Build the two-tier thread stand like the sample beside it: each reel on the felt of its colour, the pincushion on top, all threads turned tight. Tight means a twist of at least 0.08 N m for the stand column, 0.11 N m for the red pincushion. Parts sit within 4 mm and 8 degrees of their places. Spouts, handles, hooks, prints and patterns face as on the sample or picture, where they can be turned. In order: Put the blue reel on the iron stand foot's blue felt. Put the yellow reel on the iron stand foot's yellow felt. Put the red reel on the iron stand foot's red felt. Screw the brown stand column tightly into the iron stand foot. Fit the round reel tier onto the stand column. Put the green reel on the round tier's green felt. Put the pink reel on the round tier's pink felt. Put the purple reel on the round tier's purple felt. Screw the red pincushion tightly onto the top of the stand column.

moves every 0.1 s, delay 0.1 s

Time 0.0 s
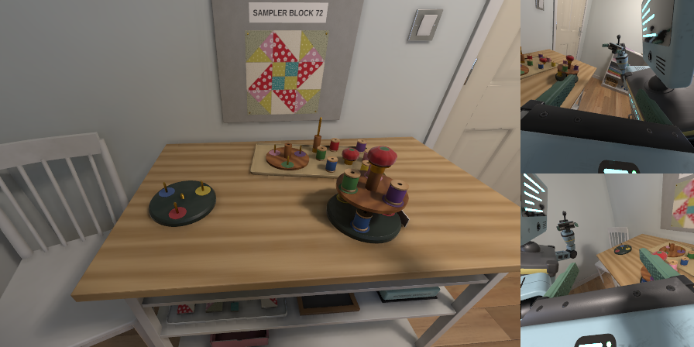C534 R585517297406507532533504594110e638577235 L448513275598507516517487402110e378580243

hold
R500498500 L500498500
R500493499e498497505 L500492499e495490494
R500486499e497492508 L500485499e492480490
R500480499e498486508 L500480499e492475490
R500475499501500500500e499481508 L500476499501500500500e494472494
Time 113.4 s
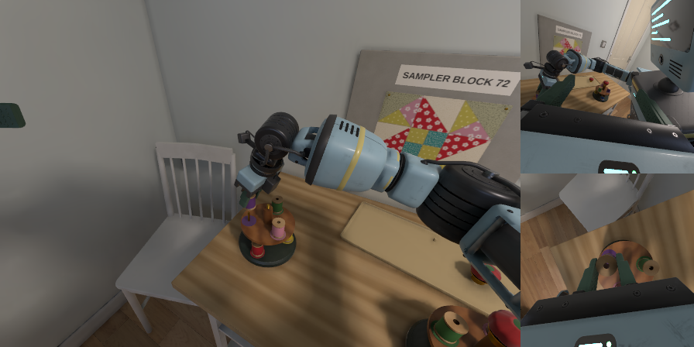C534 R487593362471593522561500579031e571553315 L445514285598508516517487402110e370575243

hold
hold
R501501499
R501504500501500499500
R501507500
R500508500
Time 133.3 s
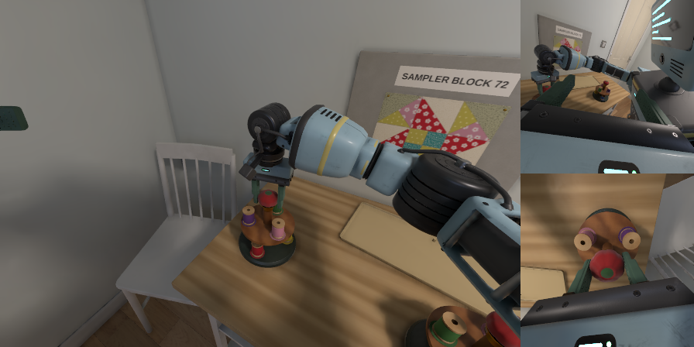C534 R500595362501600499410501543052e561549316 L445514286598508516517487402110e369575242

R500500500500558500500
R500500500500558501500
R500500500500558501500
R500500500500557500500
R500500500500557500500
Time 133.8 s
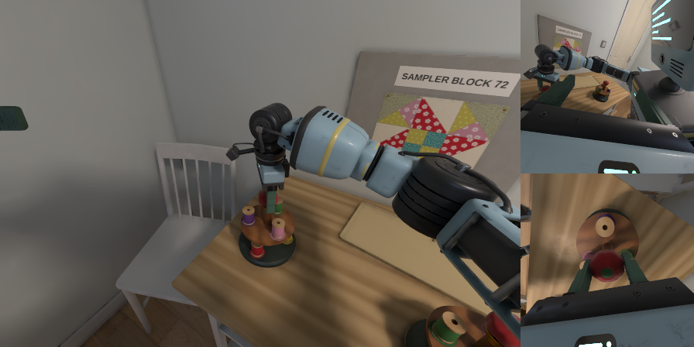C534 R500595362499600499495501600052e561550316 L445514286598508516517487402110e369575243

R500500500500558500500
R500500500500558500500
R500500500500558500500
R500500500500558500500
R500500500500558500500
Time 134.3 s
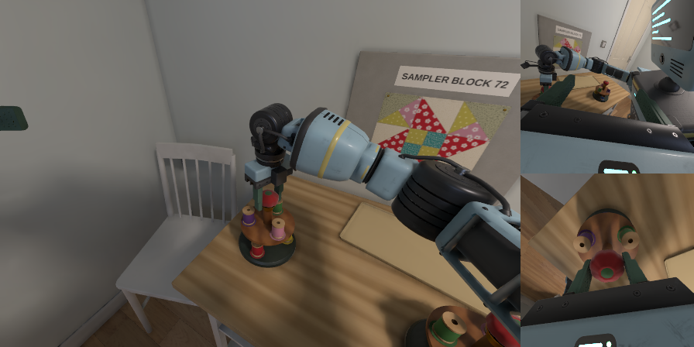C534 R500595362499600500580501560052e562552316 L445514286598508516517487402110e369575243

R500500500500558500500
R500500500500558501500
R500500500500558501500
R500500500500557500500
R500500500500558501500
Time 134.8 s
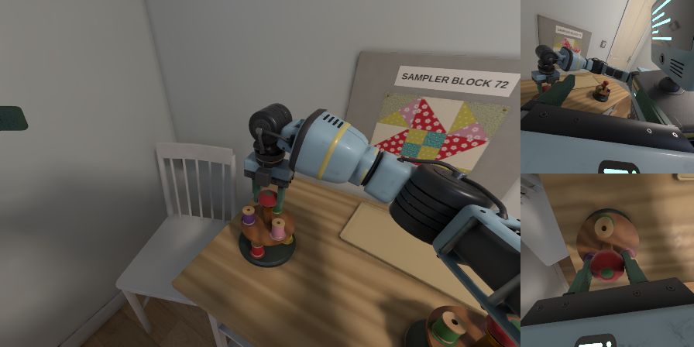C534 R500595362500600501586501448052e561553316 L445514286598508516517487402110e370575243

R500500500501558501500
R500500500501557500500
R500500500501556501500
R500500500501548501500
R500500500501537500500
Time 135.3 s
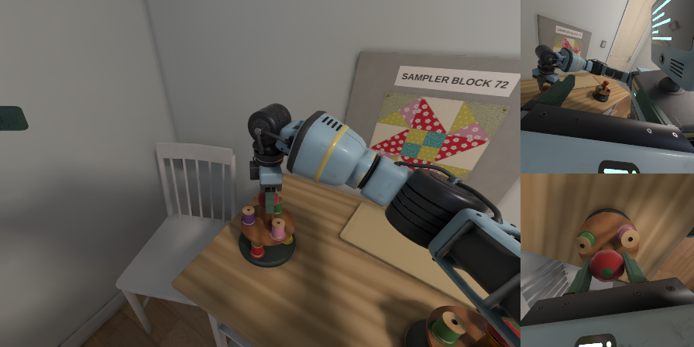C534 R500595362500600501498501400052e560555315 L445514286598508516517487402110e370575242

R500500500501521500500
hold
hold
hold
R500500500501486500513
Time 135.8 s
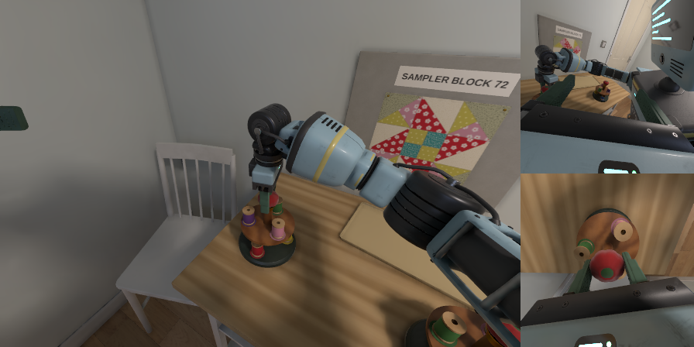C534 R500595362501600501472501404052e560556315 L445514286598508516517487402110e369575242

R500500500501470500500
R500500500501456500500
R500500500500447500500
R500500500500443499500
R500500500501442499500
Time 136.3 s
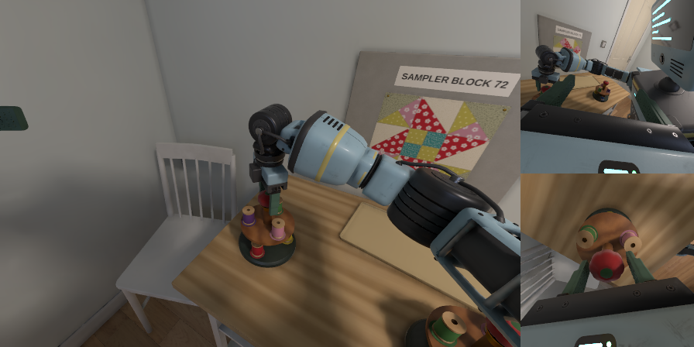C534 R500595362500600501542501409065e561555315 L445514286598508516517487402110e369575243

R499500500500442500500
R500499500500442500500
R500500500500441500500
R500500500500442500500
R500500500501442500500
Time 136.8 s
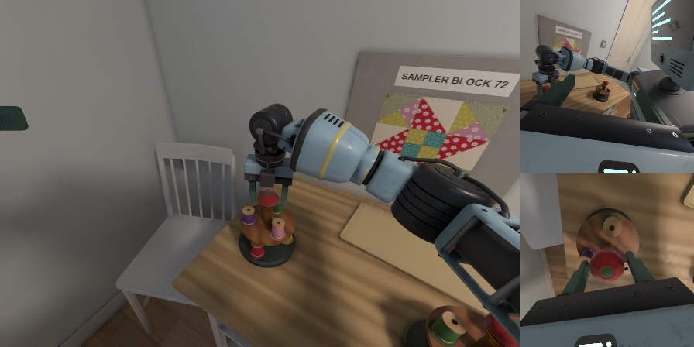C534 R500595362499600500600501495065e562553316 L445514286598508516517487402110e369575243

R500500500501442500500
R500500500500442499500
R500500500500442499500
R500500500500442500500
R500500500500442500500
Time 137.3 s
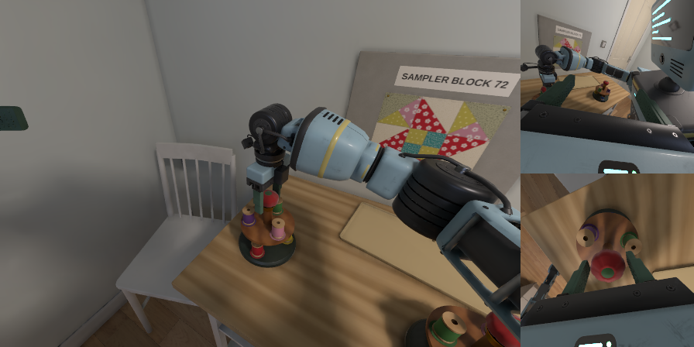C534 R500595362499600500551501586065e562551316 L445514286598508516517487402110e370575243

R500500500500442500500
R500500500500442500500
R500500500500442499500
R500500500501442499500
R500500500500442500500
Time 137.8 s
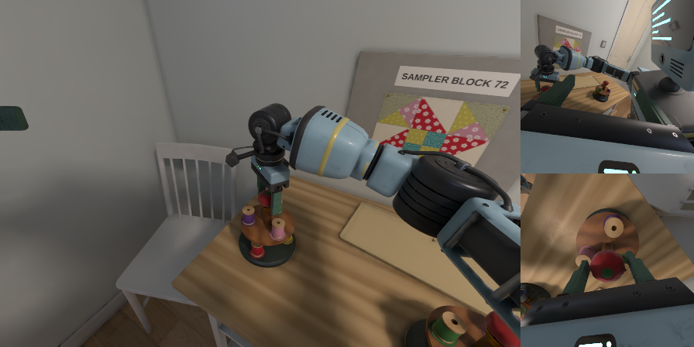C534 R500595362500600499448501585065e561549316 L445514286598508516517487402110e369575243

R501500500500442500500
R500500500500442500500
R500500500500442500500
R500500500500442499500
R500500500500444499500
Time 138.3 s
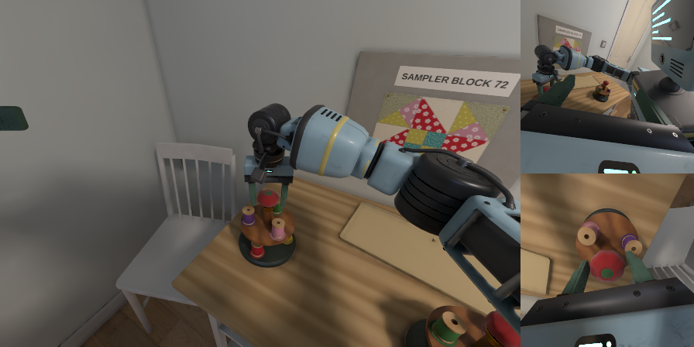C534 R500595362500600500400500494065e562548316 L445514286598508516517487402110e369575243

R500500500500451500500
R500500500500462500500
R501500500500479500500
R500500500500493500500
hold
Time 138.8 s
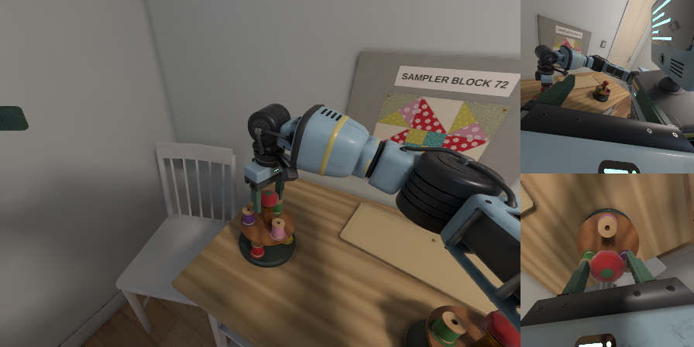C534 R500595362501600500426501433065e562548316 L445514286598508516517487402110e369575243

hold
R500500500500515500481
R500500500500530500500
R500500500500544500500
R500500500500553500500
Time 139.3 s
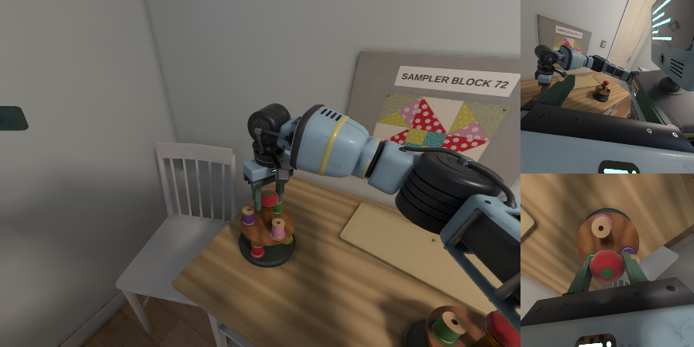C534 R500595362501600500409501458053e562548316 L445514286598508516517487402110e369575243

R500500500500557500500
R500500500500558501492
R500500500500558501500
R500500500500558501500
R500500500500558501500
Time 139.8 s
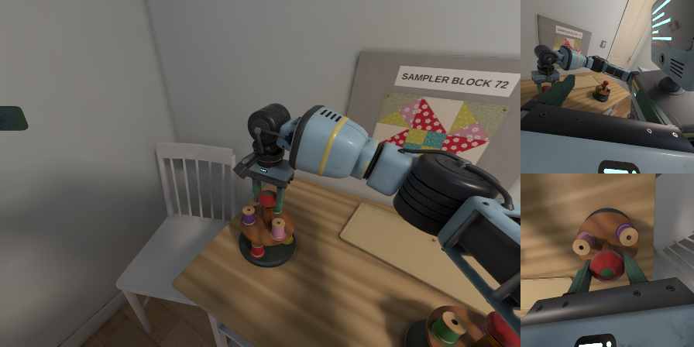C534 R500595362501600499413501550053e561549316 L445514286598508516517487402110e370575243

R500500500500558501500
R500500500500558501500
R500500500500559501500
R500500500501558501500
R500500500501557500500
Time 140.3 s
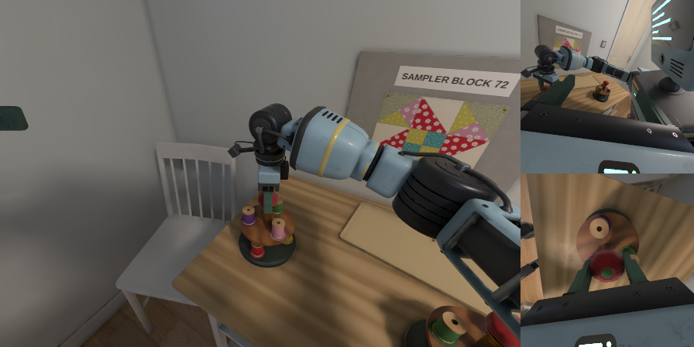C534 R500595362499600499504501600053e561550316 L445514286598508516517487402110e370575242

R500500500500558500500
R500500500500558500500
R500500500500558500500
R500500500500558500500
R500500499500559500500
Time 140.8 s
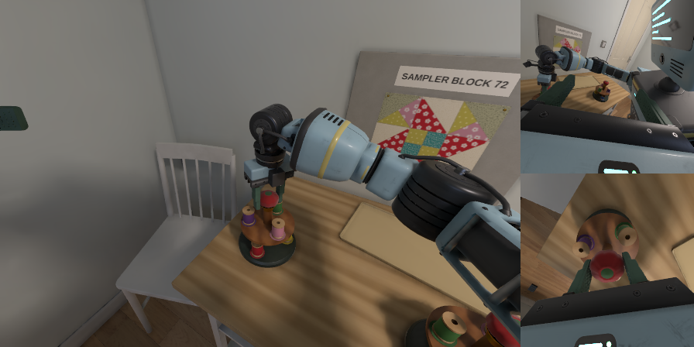C534 R500595362499600500594501534053e562551316 L445514286598508516517487402110e369575243

R500500499500558501500
R500500500500558501500
R500500500500558501500e498506500
R500500500500558501500
R500500500500558501500
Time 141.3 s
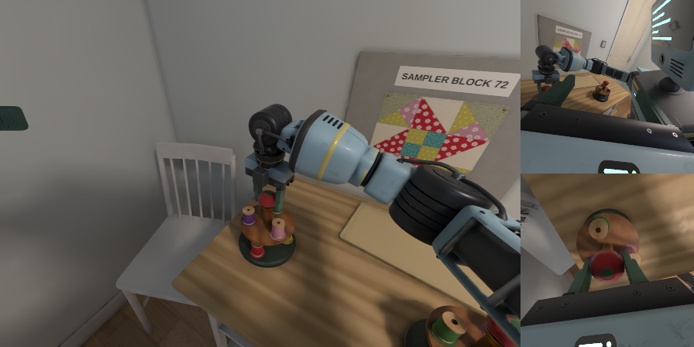C534 R501595362500600501573501432053e561554316 L445514286598508516517487402110e369575243

R499500500500558501500
R499500500501557501500
R500500500501548501500
R500500500501537500500
R500500500501521500500
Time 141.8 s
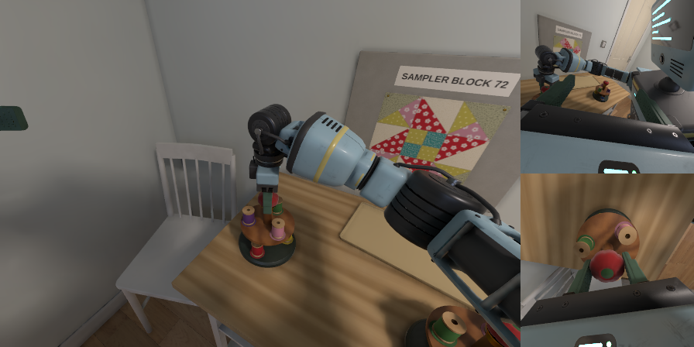C534 R501595362501600501484501401053e560556315 L445514286598508516517487402110e369575243

hold
R500500500501501500500
hold
hold
R499500500501487500512
R499500500501472500500
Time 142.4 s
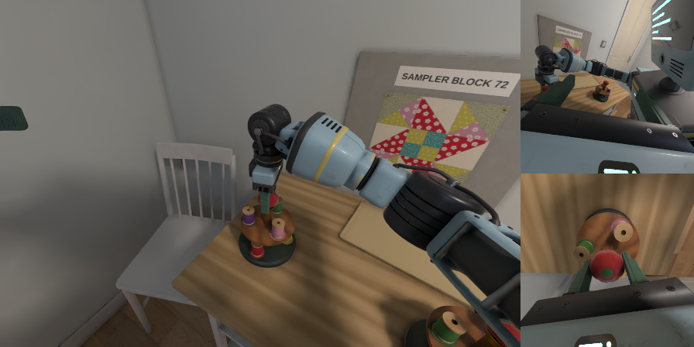C534 R501595362501600500472501404053e560556315 L445514286598508516517487402110e369575242

R500500500501460500500
R501500501500452500500
R500500501500448500500
R500500500500447500500
R500500499500447499500
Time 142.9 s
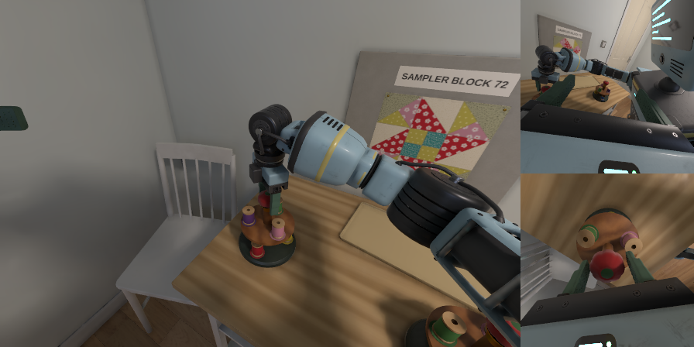C534 R500595362500600501545501411065e561555315 L445514286598508516517487402110e369575243

R500500500501447499500
R499499500501447500500
R500500500500447500500
R500500500500447500500
R500500500500447500500
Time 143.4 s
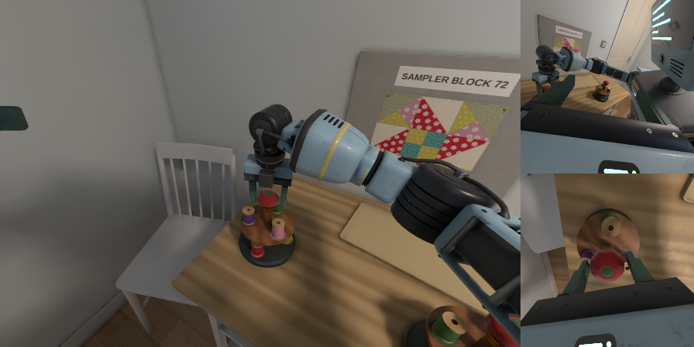C534 R500595362499600501599501489065e562553316 L445514286598508516517487402110e369575243

R500500500500447500500
R500500500500448499500
R500500500500447499500
R500500500500447500500
R500500500500447500500
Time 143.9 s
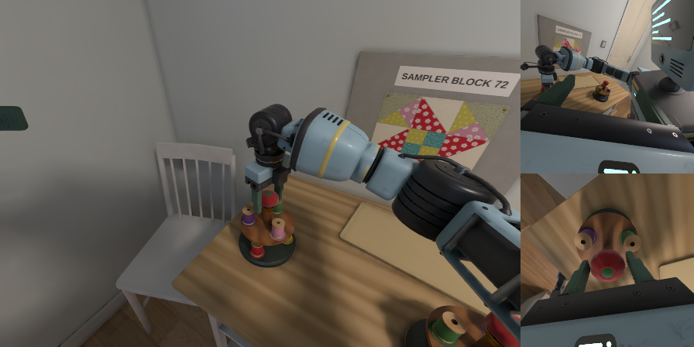C534 R500595362499600500564501577065e562551316 L445514286598508516517487402110e369575243

R500500500500449500500
R500500500500456500500
R500500500500466500500
R500500500500481500500
hold
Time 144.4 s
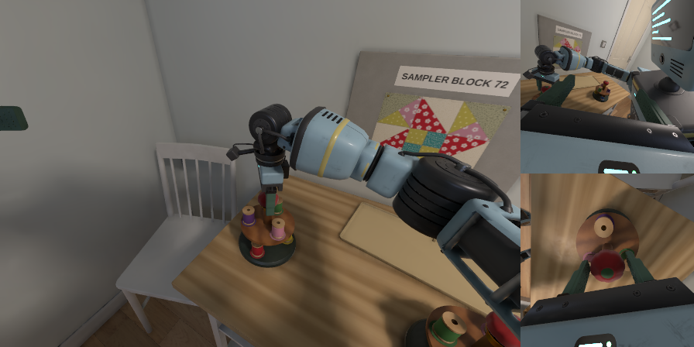C534 R500595362499600499484501599065e562550316 L445514286598508516517487402110e369575243

R500500500500499500500
hold
hold
R500500500500514500482
R500500500500529500500
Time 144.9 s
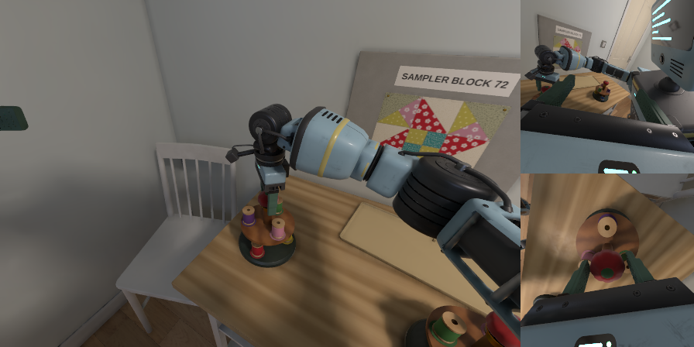C534 R500595362499600499478501598065e561550316 L445514286598508516517487402110e369575243

R500500500500542500500
R500500500500551500500
R500500500500555500500
R500500500500555501492
R500500500500555501500
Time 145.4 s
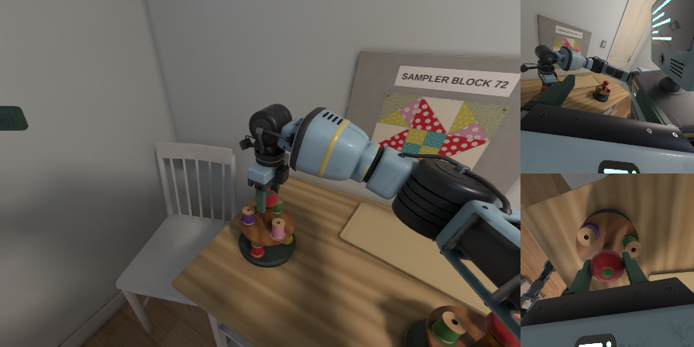C534 R500595362499600500562501578053e562551316 L445514286598508516517487402110e369575243

R500500499500555500500
R500500499500556500500
R500500499500556501500
R500500499500555501500
R500500499500554501500
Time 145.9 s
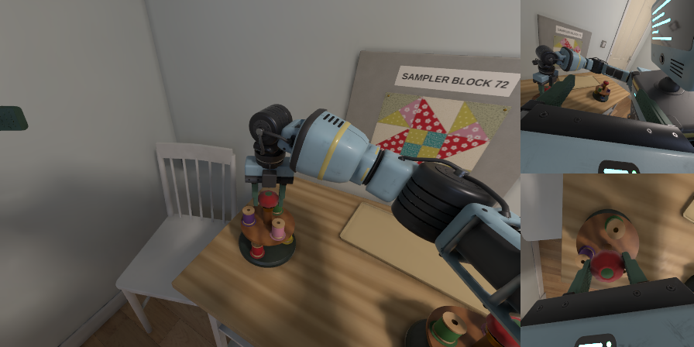C534 R500595362499600501599501486053e562552315 L445514286598508516517487402110e370575242

R500500500500547501500
R499500500500539501500
R499500500500532501500
R499500500500525501500
R500500500500515501500
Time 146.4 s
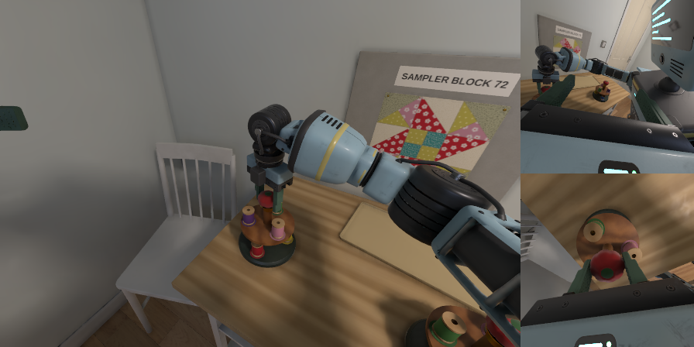C534 R500595362500600501563500422053e561554315 L445514286598508516517487402110e369575243

R500500500
hold
R500500500501502500500
hold
hold
R500500500500501501513
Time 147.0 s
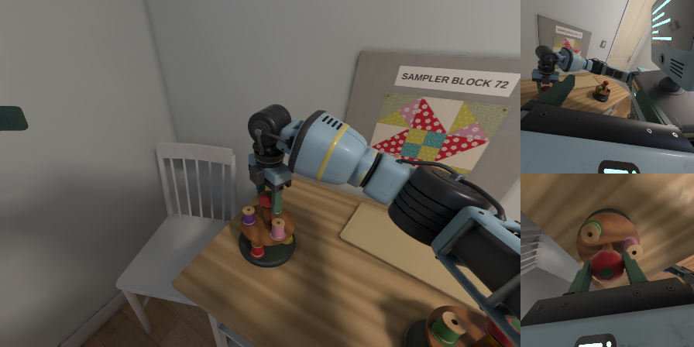C534 R500595362500600501557501418052e561554315 L445514286598508516517487402110e369575243

hold
hold
hold
hold
hold
R500492500
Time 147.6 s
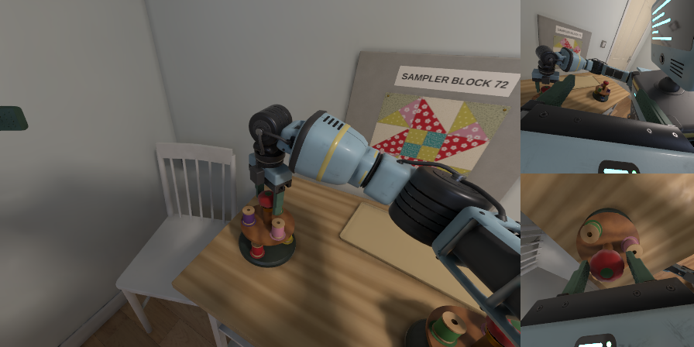C534 R500595362499600501556501417065e561554315 L445514286598508516517487402110e369575243

R500483500
R501473500500494500500
R505468499500486499500e502478501
R513468500500476500500e511477500
R522473501499469500500e518476499
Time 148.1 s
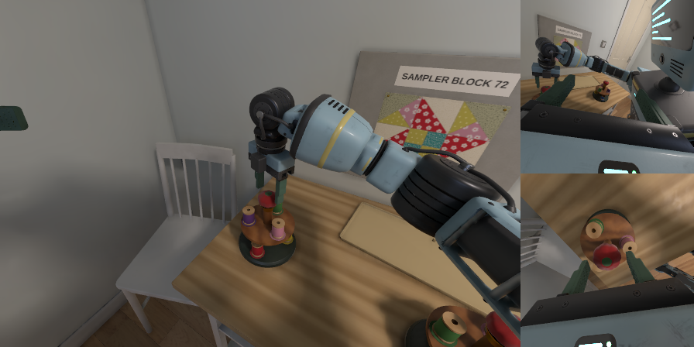C534 R501587362499600501561501421065e561548316 L445514286598508516517487402110e369575243

R528480502499466499500e522482497
R530486502500465499500e525485496
R531491502500465500500e526487496
R533494502499466500500e526492495
R533495502500467500500
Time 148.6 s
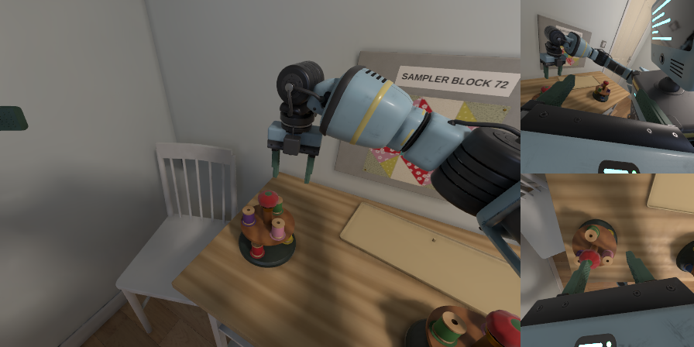C534 R514575363500600501595501469065e573538314 L445514286598507516517487402110e369576243

R531499502500471499500
R522503502500479499500
R513506501500487500500
R506505500500494500500
hold
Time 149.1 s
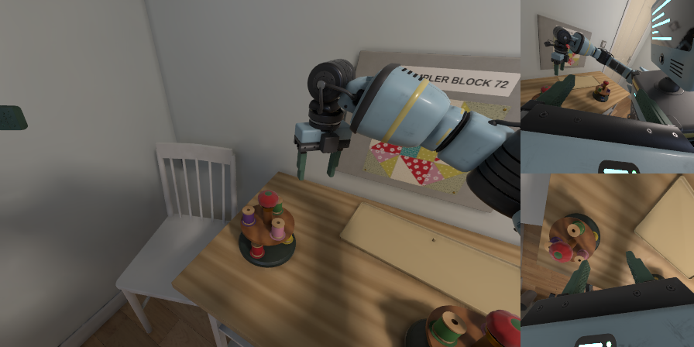C534 R529575364500600500598500521065e584538312 L445514286598508516517487402110e369575243

hold
hold
hold
hold
hold
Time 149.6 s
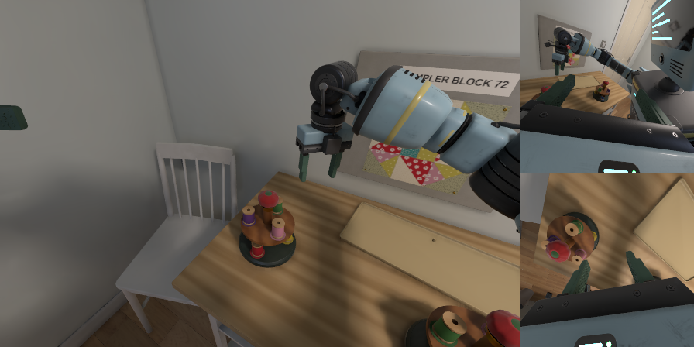C534 R530575364500600500598500522065e584539312 L445514286598508516517487402110e369575243

hold
hold
hold
hold
hold
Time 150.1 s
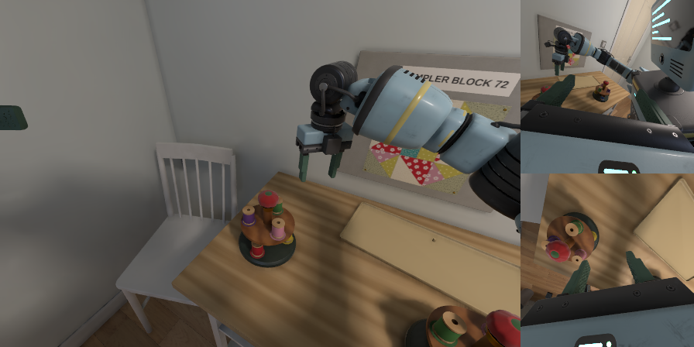C534 R530575364500600500598500522065e584539312 L445514286598508516517487402110e369575243

done
